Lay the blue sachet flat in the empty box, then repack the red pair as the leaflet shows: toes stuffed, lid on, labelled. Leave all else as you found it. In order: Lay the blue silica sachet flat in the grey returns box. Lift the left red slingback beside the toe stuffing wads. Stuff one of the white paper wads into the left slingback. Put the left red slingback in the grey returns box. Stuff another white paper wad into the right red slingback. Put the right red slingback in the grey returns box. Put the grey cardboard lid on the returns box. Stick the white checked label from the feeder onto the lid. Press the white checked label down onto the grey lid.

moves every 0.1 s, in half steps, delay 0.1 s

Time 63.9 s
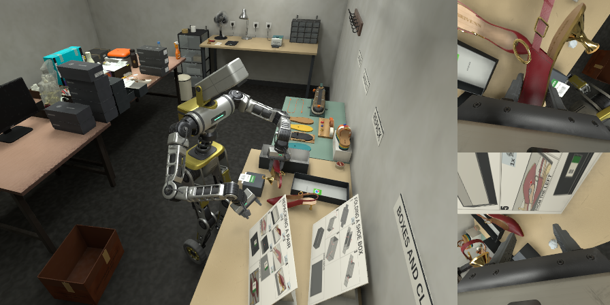C536 R525750475547585524429553453075e433724482 L558740536486599491401485497041e574703610

R496496492484500508500 L536504570504440492500
R496496494484502508500 L534504570504440494500
R498496494484500508500 L534502570504442494500
R498498496484500508500 L534500570502442492500
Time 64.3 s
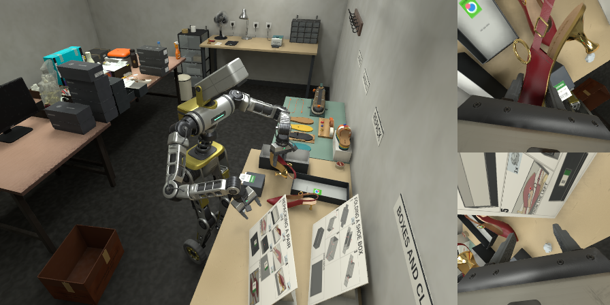C536 R525749473542590513426542447075e434722480 L565741551495599490412491454041e576704626

R498496498484500506500 L536502570500440492500
R498498498484500508500 L536502570500440492500
R500498498484502508500 L536502572500442492500
R500500502484500508500 L536504574500442492500
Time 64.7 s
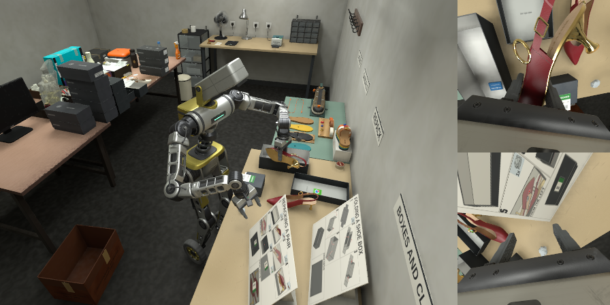C536 R524749472536593502424531443075e436721479 L573742566505599490440495420041e576703642

R500502502484500508500 L536506576500442494500
R500504502484500508500 L536510578500442494500
R500510504484500510500 L536516578498442496500
R500512504484500508500 L534522576498446498500
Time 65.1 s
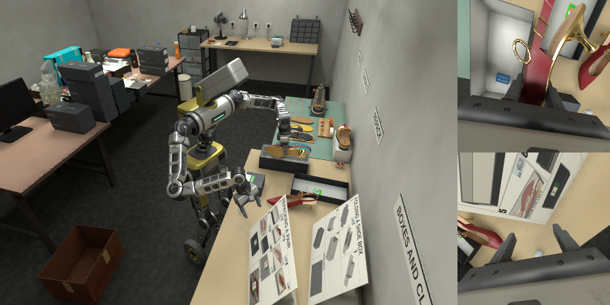C536 R524749473531595490422519440075e439720479 L581743583514599494480497402041e572700657

R502512502488502506500 L526522560498458498500
R500512500494502504500 L518518540500472500500
R500510500496500502500 L510512522500486502500
R500506500 L506506512500492502500
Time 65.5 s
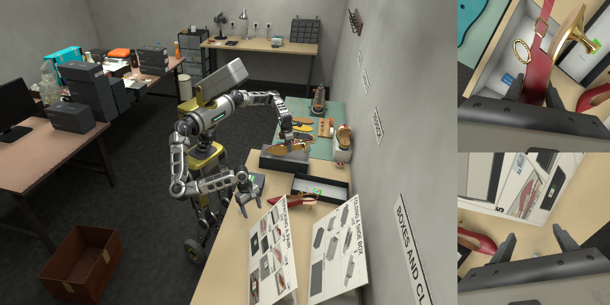C536 R524752473526595481421510440075e441721479 L587748596516599498512496401041e567697668

L502502504
R498502500500500502500 L500500502
hold
R500500500
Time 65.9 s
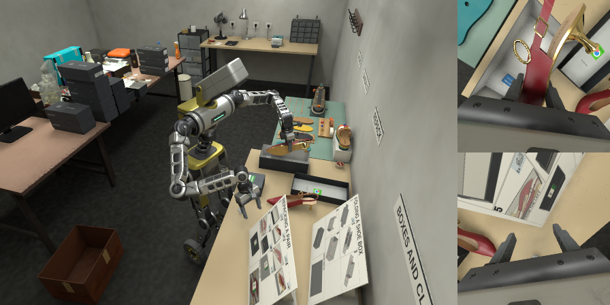C536 R524753473525595480421508440075e441721480 L588749597516599498516496401041e567697669

L500500500
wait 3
L500518500502496502500
L500540500504492504500
L500554500
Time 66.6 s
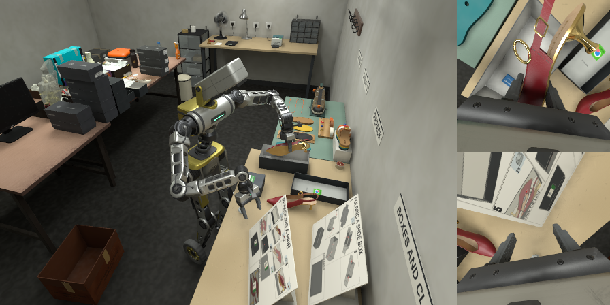C536 R524753473525595480421508440075e442721480 L588751597515599499517496401041e567697669

L500558500500498502500
L500562500500500502500
L500560500
L500552500500500504500
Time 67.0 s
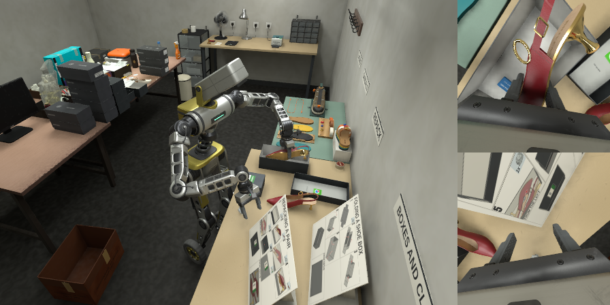C536 R524753473525595480421508440075e442721480 L588764597513599501520498402041e566702667

L500542500502500506500
L500534500502500508500
L498528500502500510500
L498522500504500512500
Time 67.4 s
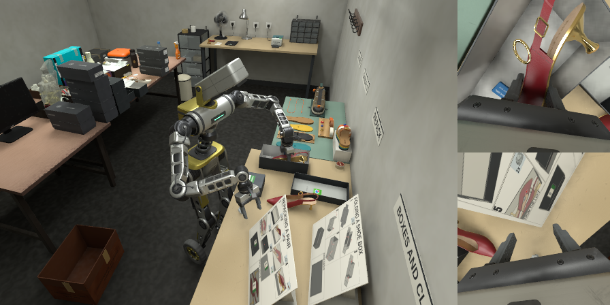C536 R524753473525595480421508440075e442721480 L588774598509600502520500402041e566706665

L498514500504500514500
L500508500504500516500
L500506500504500518500
L498508500504500518500
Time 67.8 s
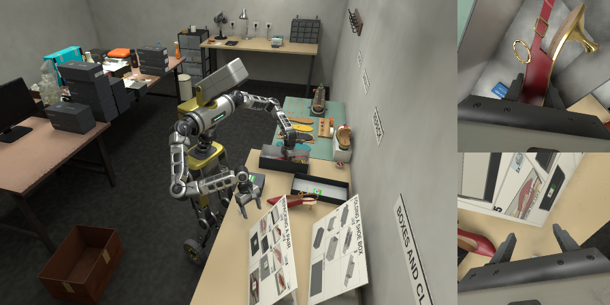C536 R524753473525595480421508440075e442721480 L588778598498600505519505402041e567708662

L498508500504500516510
hold
hold
L498500500
